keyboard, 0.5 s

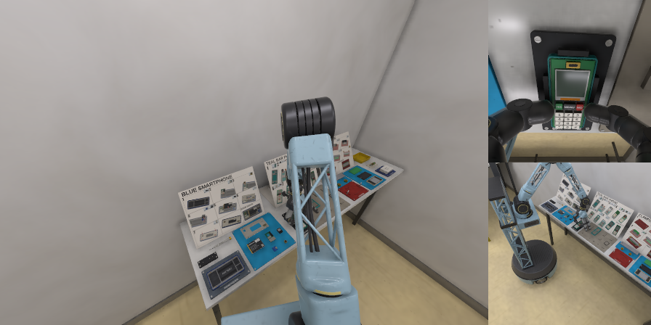R 303 791 578, 17 96 -21, 85 -4 52, 34, tips 0 -30 158, 30 124 157, 0 27 160, -30 124 157. Base. Camera 1635, 0 56 83, 100 0 0

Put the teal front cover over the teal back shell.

> d37 r13 w45 i4 j3 z12 thumb 0 -6 0 middle 0 6 0
